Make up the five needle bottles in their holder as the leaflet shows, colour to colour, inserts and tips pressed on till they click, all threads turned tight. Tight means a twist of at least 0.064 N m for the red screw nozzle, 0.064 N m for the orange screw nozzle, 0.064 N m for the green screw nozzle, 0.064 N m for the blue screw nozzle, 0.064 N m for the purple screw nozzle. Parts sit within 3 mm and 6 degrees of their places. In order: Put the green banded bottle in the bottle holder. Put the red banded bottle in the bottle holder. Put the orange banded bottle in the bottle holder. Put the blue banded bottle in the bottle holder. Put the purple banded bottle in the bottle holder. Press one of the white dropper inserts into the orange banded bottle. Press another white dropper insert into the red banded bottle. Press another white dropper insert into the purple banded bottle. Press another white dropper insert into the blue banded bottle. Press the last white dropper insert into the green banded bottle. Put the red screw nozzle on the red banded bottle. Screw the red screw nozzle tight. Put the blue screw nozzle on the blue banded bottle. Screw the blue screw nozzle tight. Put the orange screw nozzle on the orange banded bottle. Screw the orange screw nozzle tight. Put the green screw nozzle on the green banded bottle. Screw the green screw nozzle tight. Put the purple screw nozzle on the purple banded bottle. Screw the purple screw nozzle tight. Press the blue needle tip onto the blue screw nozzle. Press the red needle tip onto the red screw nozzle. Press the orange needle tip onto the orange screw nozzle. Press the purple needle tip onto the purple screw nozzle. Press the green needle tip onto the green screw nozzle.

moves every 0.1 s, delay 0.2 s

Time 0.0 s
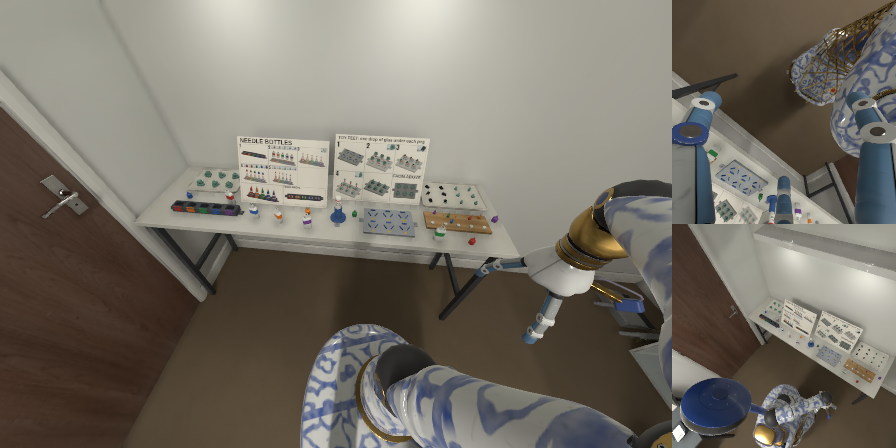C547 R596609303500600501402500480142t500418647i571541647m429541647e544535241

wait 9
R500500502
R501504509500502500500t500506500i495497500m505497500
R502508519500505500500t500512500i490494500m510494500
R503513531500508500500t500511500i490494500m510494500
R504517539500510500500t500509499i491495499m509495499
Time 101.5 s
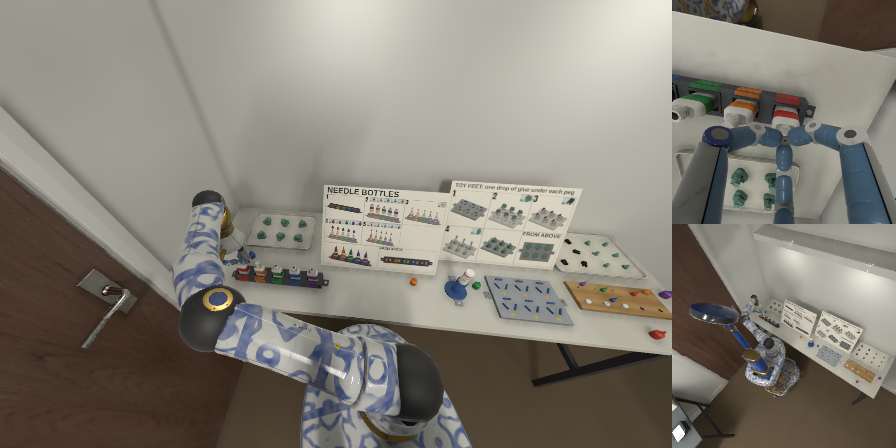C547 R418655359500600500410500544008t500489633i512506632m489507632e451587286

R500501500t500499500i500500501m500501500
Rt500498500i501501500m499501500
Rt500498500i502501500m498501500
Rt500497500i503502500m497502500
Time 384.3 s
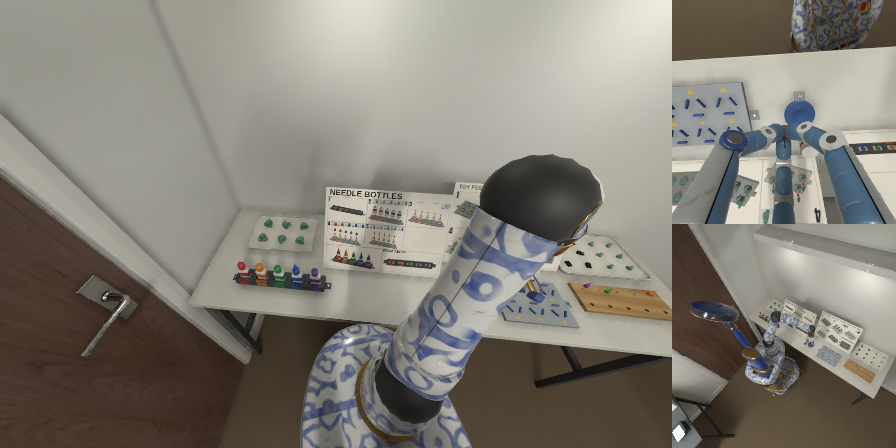C547 R611642328501600501423500563003t500491645i508505646m491505645e550536296

R445492503
R446494506
R446496508499500501500
R445497509
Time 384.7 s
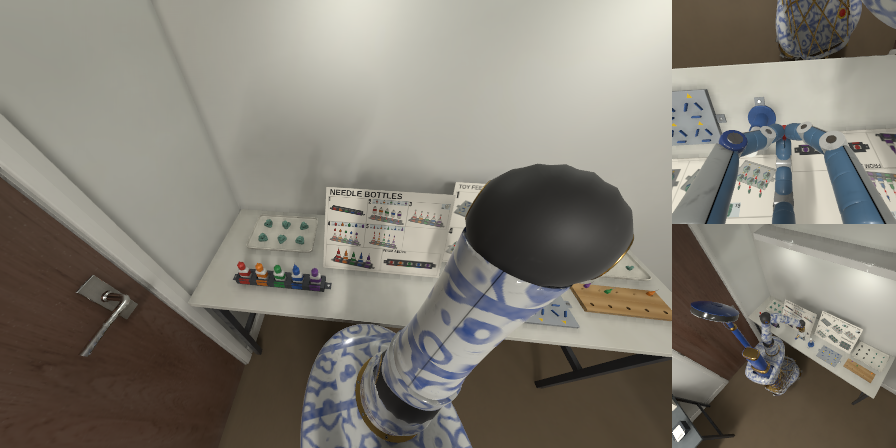C547 R587637328501600501423500563003t500491645i508505646m491505645e538530281

R445497509499500501500
R446498509
R446498510
R446497510
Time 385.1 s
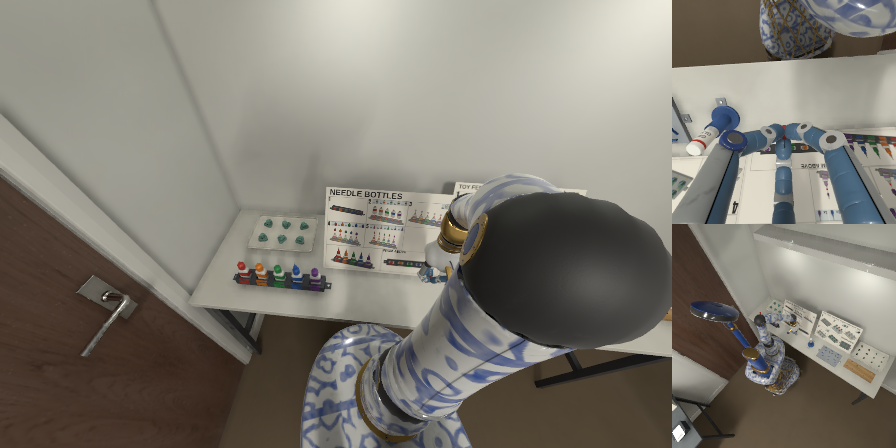C547 R563636332501600500422501563003t500491645i508505646m491505645e533529271

R445498509
R445498509
R445498510i495497497m505499498
R446498510
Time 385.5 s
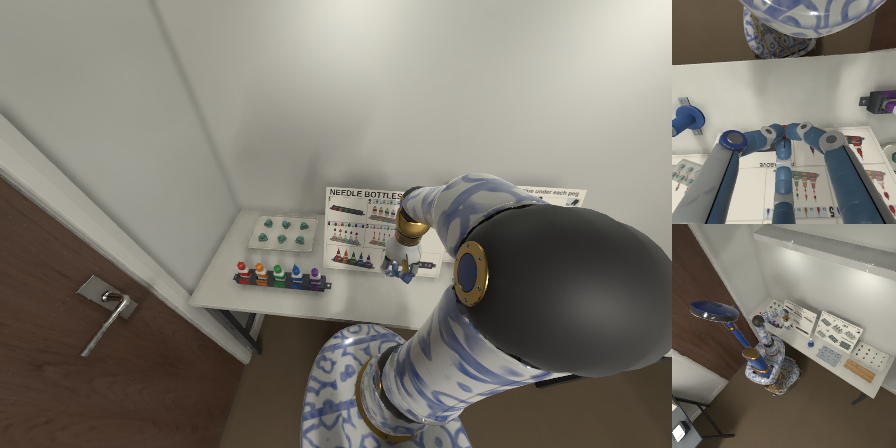C547 R539635336501600500423501563003t500491645i508505646m491505645e531529269

R445498510
R445498509
R445498509m504498498
R445498510500500501500
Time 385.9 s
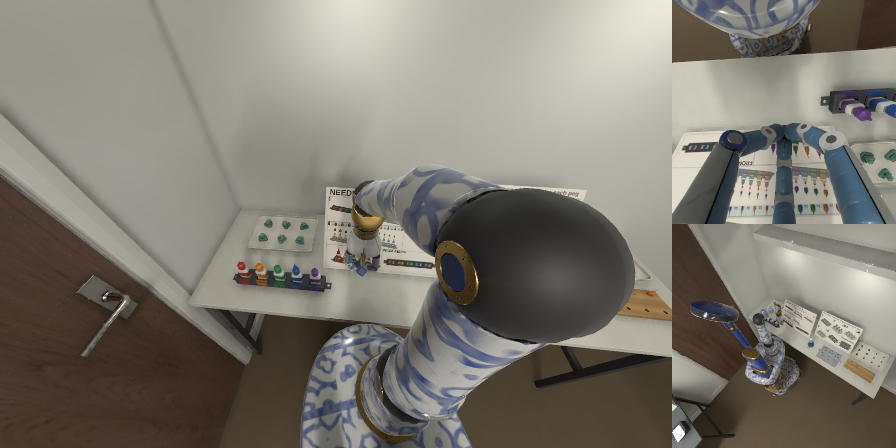C547 R515635341501600500423501563003t500491645i508505646m491505645e528529274

R445498510
R445499510
R445499509
R445500510
